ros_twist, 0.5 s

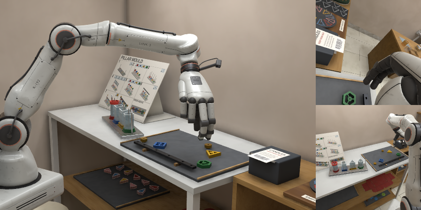R 376 -548 930, 1 2 -100, -75 -66 -1, 69, tips 21 21 177, 34 111 178, 9 112 178, -14 57 94, -30 56 85. Base. Camera -880 -1125 1350, 84 49 -24, 51 -86 0

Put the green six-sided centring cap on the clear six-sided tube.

twist: {linear: {x: -0.022, y: -0.042, z: -0.119}, angular: {x: 0.00, y: 0.01, z: -0.09}}
gripper: {position: 0.069}
thumb: {thumb_x: 0.000, thumb_y: 0.000, thumb_z: 0.000}
index: {index_x: 0.000, index_y: 0.000, index_z: 0.000}
middle: {middle_x: 0.000, middle_y: 0.000, middle_z: 0.000}
ring: {ring_x: 0.000, ring_y: 0.000, ring_z: 0.000}
little: {little_x: 0.000, little_y: 0.000, little_z: 0.000}
cmd_vel: {linear: {x: 0.000, y: 0.000}, angular: {z: 0.000}}
